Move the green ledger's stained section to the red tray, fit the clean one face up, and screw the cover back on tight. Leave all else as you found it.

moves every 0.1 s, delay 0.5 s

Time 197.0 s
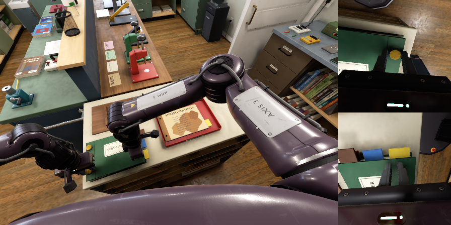C555 R466661306500600500533500405013e532560316 L417660286500600500416500445031e370559238 E494555

L502500500500513500500
L502500500500537500500
L502500499500554500500
L502500499500559500500
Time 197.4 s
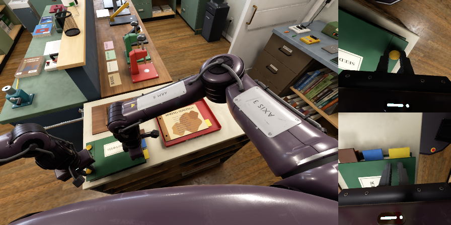C555 R466661306500600500533500405013e532560316 L417660286500600500423500436022e370559238 E494555

L501500499500559500500
L501500499500559500500
L501500499500559500500e500498503
L501500499500558500500
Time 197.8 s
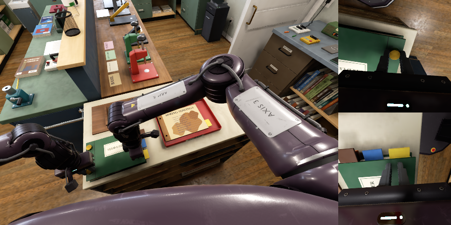C555 R466661306500600500533500405013e532560316 L417660286500600500402500478022e370559238 E494555

L501500500500559500500
L501500500500559500500
L501500500500558500500
L500500500500558500500
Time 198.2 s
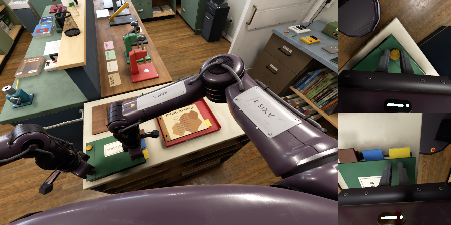C555 R466661306500600500533500405013e532560316 L417660286500600500422500563022e370559238 E494555

L500500500500559500500
L500500500500559501500
L501500501500558501500
L501500501500558500500
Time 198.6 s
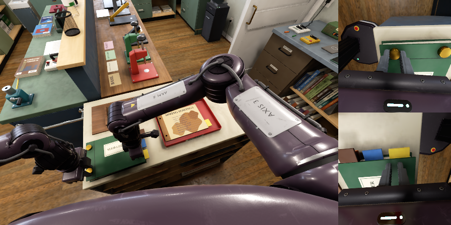C555 R466661306500600500533500405013e532560317 L417660286500600500500500600022e370559238 E494555

L501500501500559500500e499498503
L501500501501559500500
L501499501501559500500
L501499501501558500500
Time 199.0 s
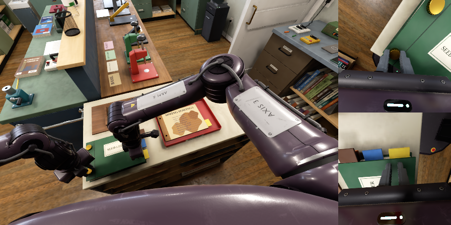C555 R466661306500600500533500405013e532560317 L417660285500600500578500563022e370559238 E494555

L502500501500558500500
L502500501500559500500
L502500501501559500500
L502500501501559500500
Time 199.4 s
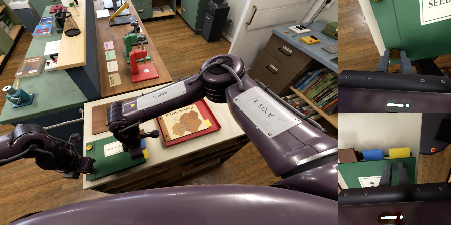C555 R466661306500600500533500405013e532561317 L417660285500600500598500479022e370559239 E494555

L502500501500559500500
L502500500500558500500e499498502
L502499500500545499500
L502499500500522499500
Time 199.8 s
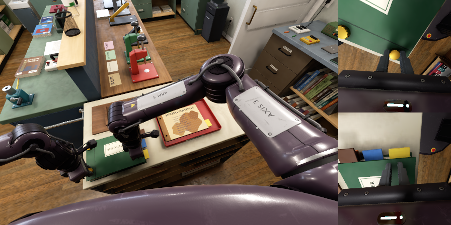C555 R467661306500600500533500405013e532561317 L417660285500600500545500411022e370559239 E494555

hold
hold
L502499500500500500510
L502499500500500500508
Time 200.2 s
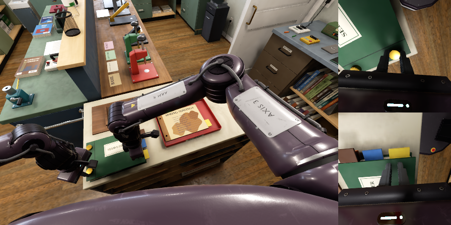C555 R467661306500600500533500405013e532561316 L417660285500600500466500406022e370559239 E494555

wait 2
L501500499500495500500
L501500499500475500500
L501499499500453500500
L501499499500443500500
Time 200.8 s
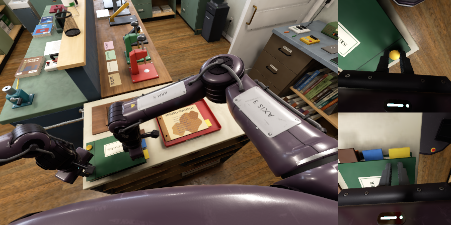C555 R467661306500600500533500405013e532561316 L417660286500600500461500408026e370559239 E494555

L501500499500442500500
L500499500500441500500
L501499499500441500500
L501499499500441500500
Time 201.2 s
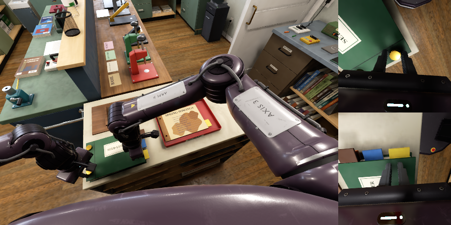C555 R466661306500600500533500405013e532561316 L417660286500600500487500401030e370559239 E494555

L501500499500442501500e499499503
L501500499500442501500
L501499500500441500500
L501499499500441500500
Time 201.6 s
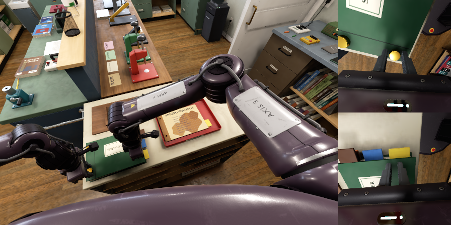C555 R466661306500600500533500405013e532561316 L417660286500600500569500427030e370559238 E494555

L501499499500442500500
L501499499500442500500
L501499500500441500500
L501500499500441500500
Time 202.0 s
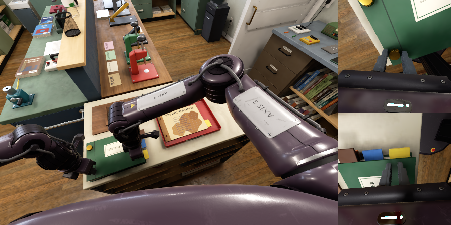C555 R466662306500600500533500405013e532561316 L417661285500600500600500507030e370559238 E494555

L501500499500442501500
L501499499500442501500e499499504
L501499500500441500500
L500499500500441500500
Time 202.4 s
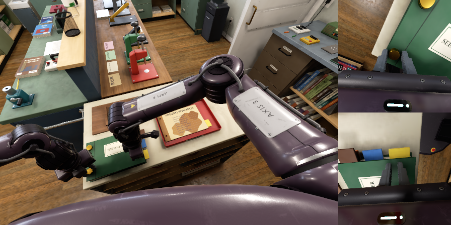C555 R466662306500600500533500405013e532561316 L417660285500600500557500582030e370560238 E494555

L500500499500442500500
L501500499500442500500
L501499499500442500500
L501499499500441500500
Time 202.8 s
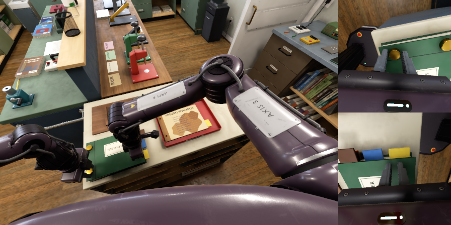C555 R466662306500600500533500405013e532561316 L417660286500600500472500596030e370559238 E494555

L501499500500441500500
L501499499500441500500
L501499499500446500482e500499503
L501500499500466500500
